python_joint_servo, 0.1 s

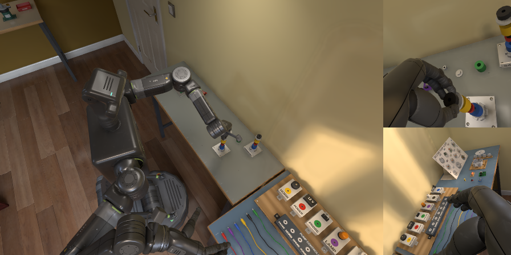R joints 90 143 -41 137 102 -64 98, 206 -463 1321, 79 29 -54, 32 -95 -4, 96, tips 15 -12 123, 21 106 124, 4 106 125, -13 107 122, -28 104 102. L joints 94 0 -101 83 64 -100 123, 488 -35 1004, 0 0 -100, -76 -65 0, 15, tips 17 -31 124, 24 -62 125, 5 -62 125, -10 -40 58, -21 -40 53. Torso joints 355. Base. Camera 126 -534 1962, 19 53 -83, 94 -34 -1
right.servo_j([1.577, 2.493, -0.709, 2.397, 1.783, -1.115, 1.712])
right.gripper.move(0.096)
right.move_thumb(0.015, -0.012, 0.123)
right.move_index(0.021, 0.106, 0.124)
right.move_middle(0.004, 0.106, 0.125)
right.move_ring(-0.013, 0.107, 0.122)
right.move_little(-0.028, 0.104, 0.102)
left.servo_j([1.641, 0.000, -1.766, 1.446, 1.118, -1.739, 2.146])
left.gripper.move(0.015)
left.move_thumb(0.017, -0.031, 0.124)
left.move_index(0.024, -0.062, 0.125)
left.move_middle(0.005, -0.062, 0.125)
left.move_ring(-0.010, -0.040, 0.058)
left.move_little(-0.021, -0.040, 0.053)
torso.move(0.355)
base.move(0.000, 0.000, 0.000)

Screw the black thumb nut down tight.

right.servo_j([1.587, 2.499, -0.733, 2.410, 1.769, -1.106, 1.712])
left.servo_j([1.620, 0.175, -1.754, 1.660, 0.958, -1.465, 1.742])
left.gripper.move(0.000)
left.move_thumb(0.018, -0.059, 0.112)
left.move_index(0.022, -0.048, 0.120)
left.move_middle(0.006, -0.048, 0.118)
left.move_ring(-0.010, -0.041, 0.057)
left.move_little(-0.021, -0.041, 0.052)
torso.move(0.361)
